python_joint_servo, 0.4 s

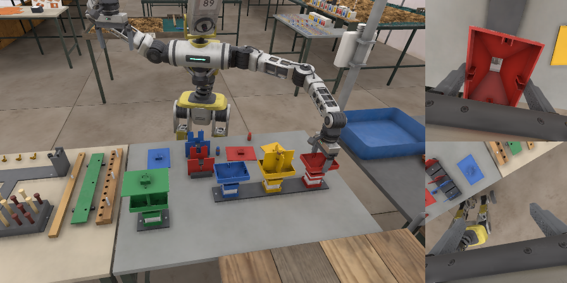R joints 167 56 -125 101 -46 115 -138, 301 -300 1317, 0 0 -100, 0 -100 0, 110. L joints 86 67 -99 53 97 -79 -88, 455 572 940, 0 -1 -100, -96 -28 0, 89. Torso joints 464. Base. Camera 1296 199 1651, -79 -8 -61, -12 99 3
right.servo_j([2.911, 0.977, -2.173, 1.757, -0.795, 2.009, -2.407])
right.gripper.move(0.110)
left.servo_j([1.496, 1.163, -1.733, 0.934, 1.690, -1.371, -1.530])
left.gripper.move(0.089)
torso.move(0.464)
base.move(0.000, 0.000, 0.000)

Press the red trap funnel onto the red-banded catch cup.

right.servo_j([2.908, 0.964, -2.171, 1.745, -0.792, 2.010, -2.409])
left.servo_j([1.472, 1.141, -1.761, 0.898, 1.722, -1.331, -1.549])
left.gripper.move(0.079)
torso.move(0.461)
